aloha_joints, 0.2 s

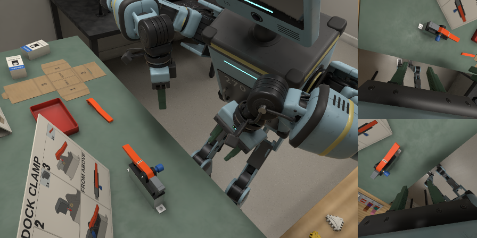R joints 145 37 -93 111 -63 87 -65, 430 -114 228, -5 14 -99, -65 -75 -7, 50. L joints 143 43 -90 113 114 -81 69, 449 118 231, 3 -28 -96, -5 -96 28, 50. Torso joints 354. Base. Camera 910 318 772, -58 -43 -69, -68 73 11
[2.487, 0.745, -1.573, 1.976, 1.984, -1.413, 1.203, 0.45, 2.534, 0.654, -1.620, 1.945, -1.092, 1.519, -1.134, 0.45, 0.354, 0.000, 0.000, 0.000]

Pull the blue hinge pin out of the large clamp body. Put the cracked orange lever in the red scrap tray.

[2.434, 0.739, -1.582, 1.963, 1.947, -1.321, 1.174, 0.45, 2.509, 0.656, -1.647, 1.902, -1.110, 1.477, -1.039, 0.45, 0.354, 0.000, 0.000, 0.000]
